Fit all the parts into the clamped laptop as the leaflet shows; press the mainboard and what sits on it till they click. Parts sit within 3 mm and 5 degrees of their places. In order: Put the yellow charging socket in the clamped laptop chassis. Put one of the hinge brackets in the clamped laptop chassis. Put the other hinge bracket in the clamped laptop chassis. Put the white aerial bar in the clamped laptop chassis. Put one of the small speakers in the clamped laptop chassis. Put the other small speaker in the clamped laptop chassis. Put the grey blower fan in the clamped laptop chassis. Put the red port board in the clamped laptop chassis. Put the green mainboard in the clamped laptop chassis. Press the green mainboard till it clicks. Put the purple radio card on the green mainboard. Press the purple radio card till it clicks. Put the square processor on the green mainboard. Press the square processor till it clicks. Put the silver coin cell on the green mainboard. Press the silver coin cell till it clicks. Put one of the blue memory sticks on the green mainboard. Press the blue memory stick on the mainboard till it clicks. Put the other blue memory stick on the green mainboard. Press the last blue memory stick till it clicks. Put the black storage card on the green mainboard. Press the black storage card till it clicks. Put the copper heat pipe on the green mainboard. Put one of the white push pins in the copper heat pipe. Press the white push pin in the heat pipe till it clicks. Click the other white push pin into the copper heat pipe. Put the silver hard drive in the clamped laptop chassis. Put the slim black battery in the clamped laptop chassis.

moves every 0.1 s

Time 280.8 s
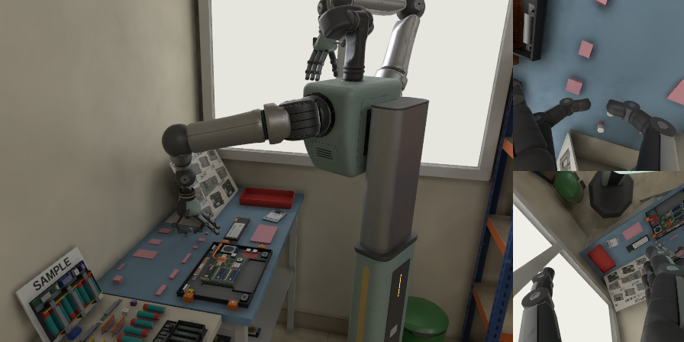C519 R565544653500600500429500430126t500425645i523574647m500574647r477574647e642486655 L438688611503600500400503493019t500520629i523398630m500482631r477398629e445579546

L487500519501483500500
L488499517500484500500
L493499511500490500500
hold
hold
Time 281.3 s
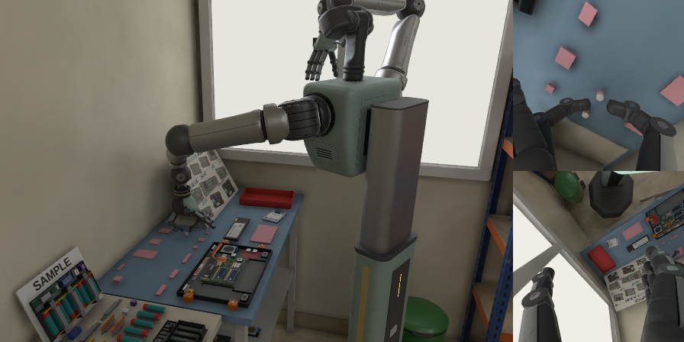C519 R565544653500600500429499430126t500425645i523574647m500574647r477574647e642486655 L433688617504600501403504475019t500520629i523398630m500482631r477398629e447581553

hold
hold
hold
L500500499
hold
hold
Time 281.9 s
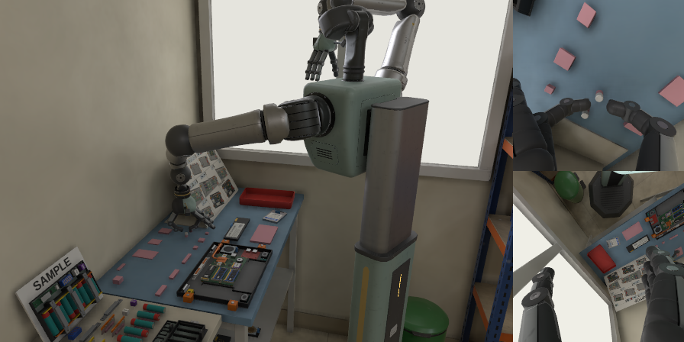C519 R565544653500600500429499430126t500425645i523574647m500574647r477574647e642486655 L433688617503600502403504475019t500520629i523398630m500482631r477398629e447581552

hold
L501502500
L501506500
L501507500
L500505500500500501500
hold
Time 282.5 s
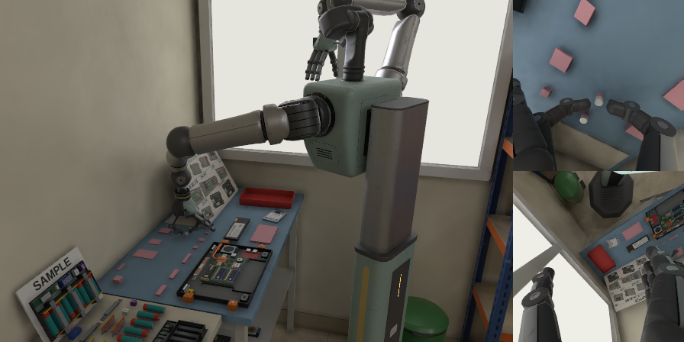C519 R565544653500600500429499430126t500425645i523574647m500574647r477574647e642486655 L433691617503600501403503475019t500520629i523398630m500482631r477398629e447583553

hold
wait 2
Lt500497500m500502500
Lt500494500m500505500
Lm500505500
Lm500505500
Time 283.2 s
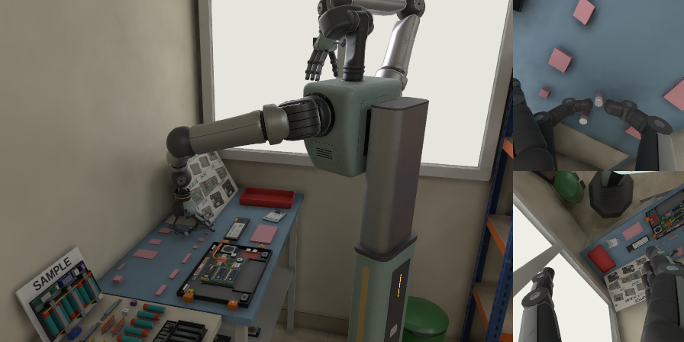C519 R566544653500600500429499430126t500425645i523574647m500574647r477574647e642486655 L433691617503600501403503475012t500516629i523398630m500486631r477398629e447583553

Lt500497500m500505500
Lt500497500m500505500
Lt500497500m500505500
Lt500499499m500504498
L501500499t500493495i500503503m500513491r500504504
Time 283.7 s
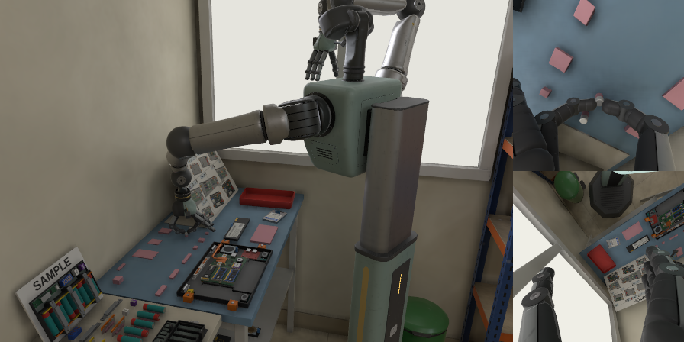C519 R566544653500600500429499430126t500425645i523574647m500574647r477574647e642486655 L433691617503600501403503475005t500514630i523398630m500490632r477398629e447583553

Lt500487490i500506505m500521484r500506505
Lt500485489i500506505m500523482r500506505
L501498499t500484489i500506505m500524482r500506505
L501495499i500506505r500506505
L501491500i500507505r500507505
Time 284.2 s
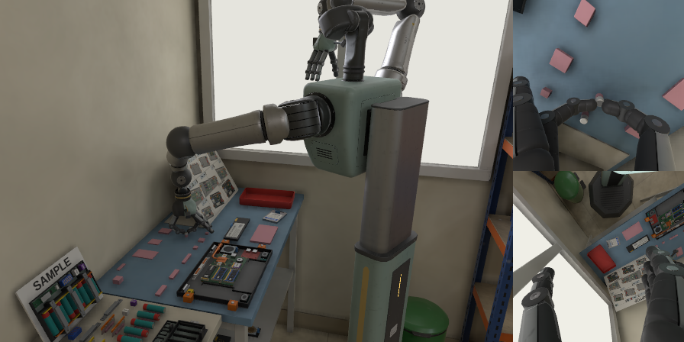C519 R565544653500600500429499430126t500425645i523574647m500574647r477574647e642486655 L433690617503600501403503475005t500514630i523405636m500491631r477405636e447582553

L500487500
L500483500
L501482499i500504502r500504502
L501488500i500504502r500504503
Li500504502r500505503
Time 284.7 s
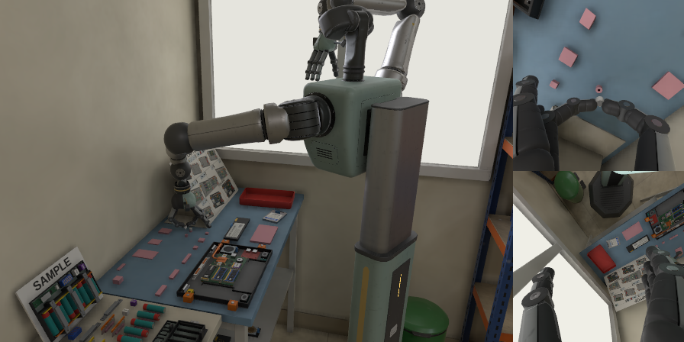C519 R566544653500600500429500430126t500425645i523574647m500574647r477574647e642486655 L433683617503600502403503475005t500514630i523414641m500491631r477413641e446579551

Li500505503r500503502
Li500505503m500524483r500500499
Li500493495r500494496
L502499499i500487491r500489492
Li500486491r500487491
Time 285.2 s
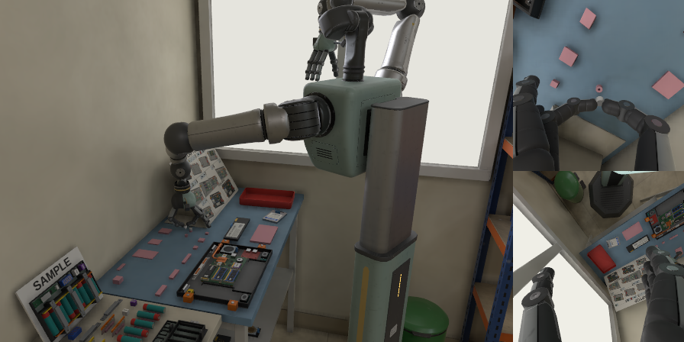C519 R565544653500600500429499430126t500425645i523574647m500574647r477574647e642486655 L433683617503600501403503475005t500514630i523411639m500491631r477411639e446579551

Li500486490r500488490
Li500490492r500490492
hold
hold
hold
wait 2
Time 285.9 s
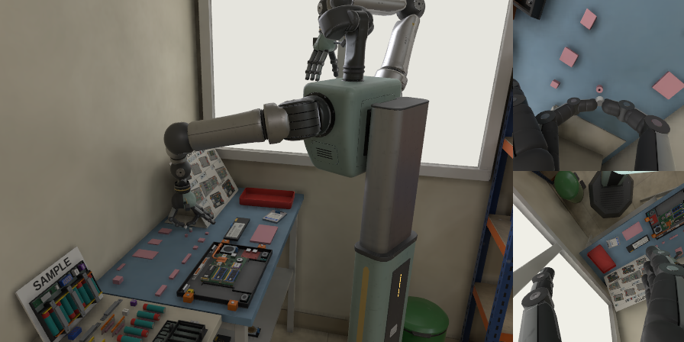C519 R566544653500600500429499430126t500425645i523574647m500574647r477574647e642486655 L433683617503600501403503475005t500514630i523396628m500491631r477396628e446579551

L506498492500495500500
L511497483499489500500
L516498474498479500500e498499477
L519499468498469500500e498500472
L521500465498463500500
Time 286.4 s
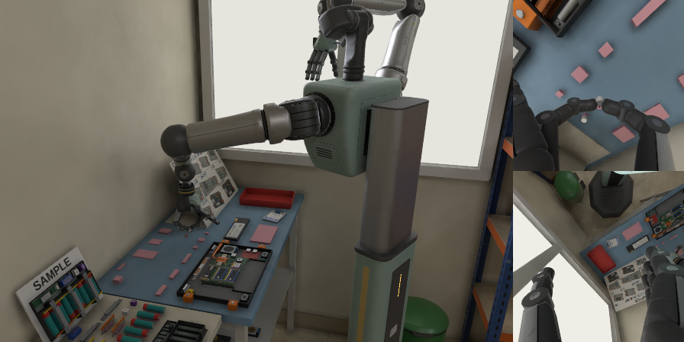C519 R566544653500600500429499430126t500425645i523574647m500574647r477574647e642486656 L439683607502600500415502448005t500514630i523396628m500491631r477396628e445579541

L522500465497461499500
L522500465497460500500
L522501465497460500500
L522500466497461500500
L522500466497461501500
